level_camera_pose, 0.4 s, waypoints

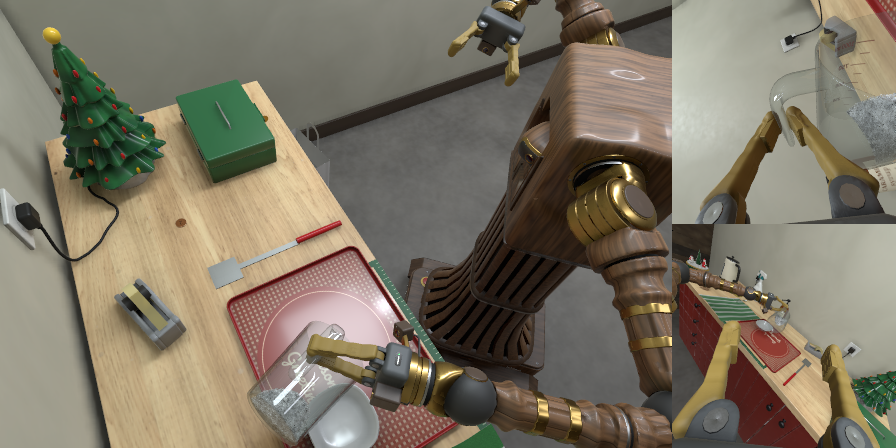R 281 453 672, -42 7 -90, -89 -22 40, 100. L -4 583 190, -96 -4 27, -7 99 -12, 8. Camera 801, 3 82 57, 100 -4 0
R570613418458507410411478540100 L499646298404496527493599488008

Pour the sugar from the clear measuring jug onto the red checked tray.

L503645303405491528484596477000
